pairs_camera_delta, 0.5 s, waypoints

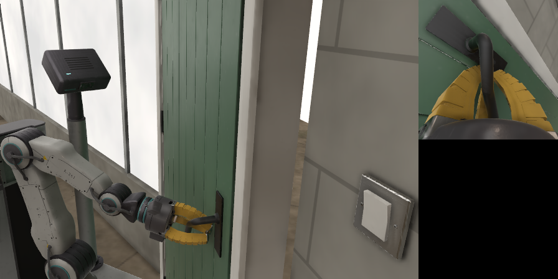R 0 219 839, 94 29 -16, -33 74 -59, 12. Camera 1436, 3 -95 -31

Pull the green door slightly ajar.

position x=+4 y=+10 z=+3 rotation rx=-1.7 ry=-0.3 rz=-0.5 grip=-4
